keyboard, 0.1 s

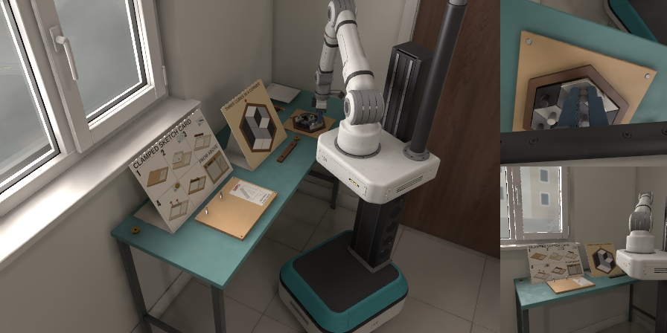R 318 1188 1819, 0 100 -1, -14 -1 -99, 10. Base. Camera 1231, -1 63 78, 100 1 0

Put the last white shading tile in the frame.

> f3 x10
